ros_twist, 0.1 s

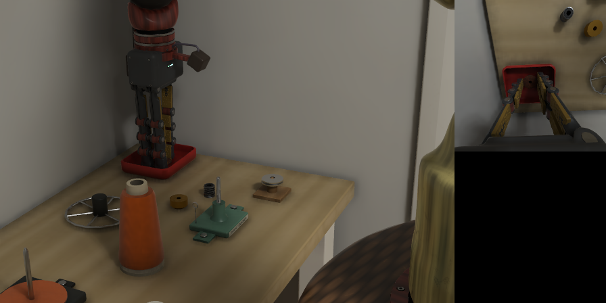R 740 -367 26, 0 -1 -100, -23 97 -1, 31. Base. Camera -81 457 496, 59 -71 -38, -78 -63 -1

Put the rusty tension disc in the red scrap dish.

twist: {linear: {x: 0.000, y: 0.000, z: 0.005}, angular: {x: 0.00, y: 0.00, z: 0.00}}
gripper: {position: 0.046}
cmd_vel: {linear: {x: 0.000, y: 0.000}, angular: {z: 0.00}}
